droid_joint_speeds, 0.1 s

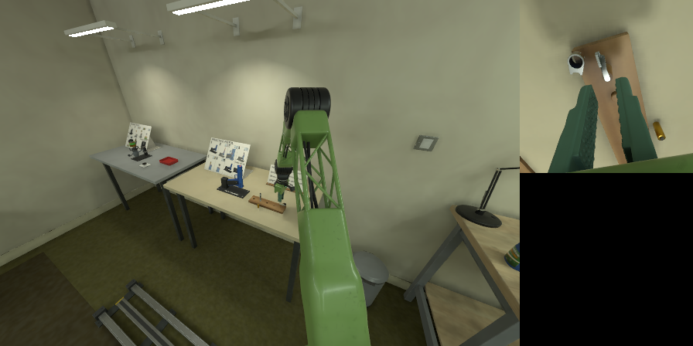R joints 12 43 103 0 34 122, 841 -165 72, 0 0 -100, -72 69 0, 20. Torso joints 633. Base. Head -14 29. Camera 28 173 761, 85 -21 -49, -24 -97 0

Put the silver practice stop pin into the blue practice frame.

[0.00, 0.04, 0.01, 0.01, -0.05, -0.09, 0.81, -0.002, 0.000, 0.000, 0.00, 0.00, 0.00]
